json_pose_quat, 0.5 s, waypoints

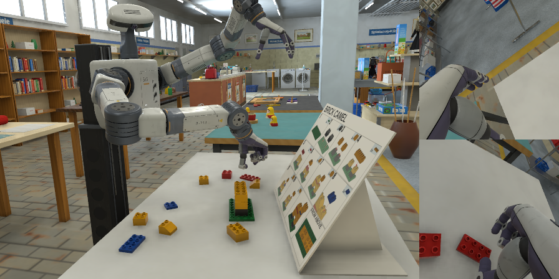R 566 -202 41, 0 0 -100, 47 88 0, 25, tips 16 19 106, 16 75 107, 6 44 75, -10 40 66, -22 39 59. L 629 -11 409, 0 0 -100, -100 0 0, 96, tips 15 12 123, 21 -106 124, 4 -106 125, -13 -107 122, -28 -104 102. Base. Camera 715 -1287 383, -25 94 -22, 97 25 -4
{"right": {"position": [0.566, -0.202, 0.041], "rotation": [0.002, 0.241, 0.971, -0.001], "gripper": 0.025, "thumb": [0.016, 0.019, 0.106], "index": [0.016, 0.075, 0.107], "middle": [0.006, 0.044, 0.075], "ring": [-0.010, 0.040, 0.066], "little": [-0.022, 0.039, 0.059]}, "left": {"position": [0.629, -0.011, 0.409], "rotation": [0.000, 0.707, -0.707, 0.000], "gripper": 0.096, "thumb": [0.015, 0.012, 0.123], "index": [0.021, -0.106, 0.124], "middle": [0.004, -0.106, 0.125], "ring": [-0.013, -0.107, 0.122], "little": [-0.028, -0.104, 0.102]}, "base": [0.000, 0.000, 0.000]}

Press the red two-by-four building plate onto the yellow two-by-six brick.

{"right": {"position": [0.565, -0.202, -0.005], "rotation": [-0.001, 0.241, 0.971, 0.002], "gripper": 0.019, "thumb": [0.017, 0.023, 0.106], "index": [0.017, 0.070, 0.107], "middle": [0.006, 0.044, 0.074], "ring": [-0.010, 0.040, 0.067], "little": [-0.021, 0.039, 0.060]}, "left": {"position": [0.629, -0.011, 0.408]}}
